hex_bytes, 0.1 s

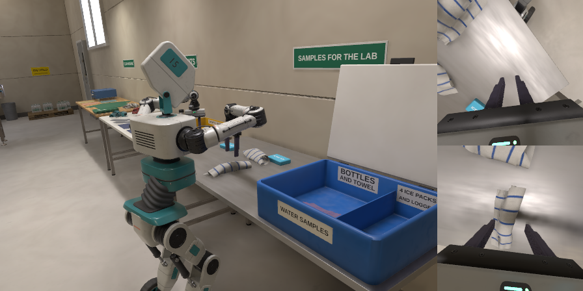R 39 559 1765, -5 99 9, 51 11 -86, 85. L -179 507 2041, 0 100 0, -100 0 3, 30. Base. Camera 687, -2 28 96, 100 7 0

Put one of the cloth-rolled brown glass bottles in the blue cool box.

7ED80D80480080080056A7E77FD7F47FD7FE7CDC37800800800
